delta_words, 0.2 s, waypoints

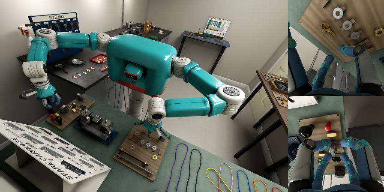R -436 557 518, 1 100 0, -19 0 98, 30, tips 0 -22 123, 22 0 123, 0 22 123, -22 0 123. L 116 570 403, 8 98 19, -38 21 -90, 19, tips 0 16 123, 96 0 108, 0 -16 123, -90 0 114. Base. Camera 661, 9 64 76, 99 -14 0

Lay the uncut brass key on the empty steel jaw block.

R right 0 open 1t500500500i500500500m500500500r500500500 L right 27 down 13 away 1 tipaway 1 tipright 1 open 1t500500499i500500500m500501500r496500497 B500500500
